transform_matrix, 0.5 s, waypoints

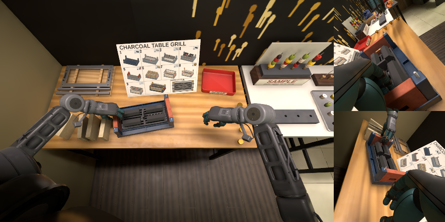R 515 3 163, 2 2 -100, -17 99 1, 20, tips 15 29 124, 24 65 125, 6 64 125, -10 40 66. L 289 415 90, 4 -1 -100, -73 68 -4, 32, tips 15 -23 125, 24 -70 126, 6 -70 126, -10 -40 65. Base. Head 35 66. Camera 208 34 825, 33 23 -91, 58 -81 0
right matrix: -0.986 -0.166 0.016 0.515 -0.165 0.986 0.016 0.003 -0.018 0.013 -1.000 0.163; gripper: 0.020; thumb: 0.015 0.029 0.124; index: 0.024 0.065 0.125; middle: 0.006 0.064 0.125; ring: -0.010 0.040 0.066
left matrix: -0.684 -0.728 0.041 0.289 -0.729 0.685 -0.009 0.415 -0.022 -0.036 -0.999 0.090; gripper: 0.032; thumb: 0.015 -0.023 0.125; index: 0.024 -0.070 0.126; middle: 0.006 -0.070 0.126; ring: -0.010 -0.040 0.065
base: 0.000 0.000 0.000
head: 0.619 1.154

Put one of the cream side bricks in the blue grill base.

right thumb: 0.016 0.029 0.125; middle: 0.005 0.064 0.125
left matrix: -0.691 -0.722 0.035 0.280 -0.723 0.691 -0.014 0.422 -0.014 -0.035 -0.999 0.121; gripper: 0.031; thumb: 0.015 -0.024 0.125; ring: -0.010 -0.041 0.065
